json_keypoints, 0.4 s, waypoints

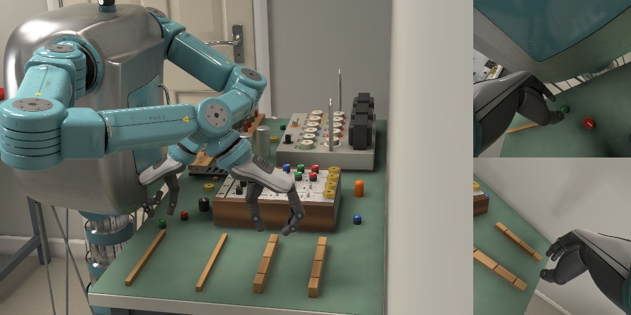R 486 -331 133, -1 0 -100, 100 0 -1, 30, tips 15 24 124, 24 69 126, 6 69 125. L 189 -120 44, 0 0 -100, 94 34 0, 15, tips 15 -26 125, 15 -68 126, 7 -44 74. Base. Camera 675 -1302 643, -23 90 -36, 97 23 -6
{"right": {"points": [486.3, -330.8, 253.4, 460.7, -330.5, 133.6, 510.5, -330.8, 133.3], "thumb": [14.8, 24.2, 124.3], "index": [23.6, 69.3, 125.8], "middle": [6.4, 68.8, 124.9]}, "left": {"points": [188.3, -120.6, 164.3, 205.2, -114.4, 44.3, 171.9, -126.5, 44.2], "thumb": [15.0, -25.7, 124.5], "index": [15.1, -68.4, 125.8], "middle": [6.7, -43.8, 73.7]}, "base": [0.0, 0.0, 0.000]}

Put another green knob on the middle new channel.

{"right": {"points": [486.4, -330.9, 253.1, 460.8, -330.7, 133.2, 510.6, -330.9, 132.9], "thumb": [15.0, 24.3, 124.3], "index": [23.5, 70.0, 125.7], "middle": [6.6, 68.7, 124.7]}, "left": {"points": [187.5, -116.9, 141.9, 204.2, -110.7, 21.9, 171.2, -122.8, 21.8], "thumb": [14.9, -25.9, 124.5], "index": [15.1, -68.7, 125.5], "middle": [6.6, -43.1, 73.3]}, "base": [0.0, -0.1, 0.000]}
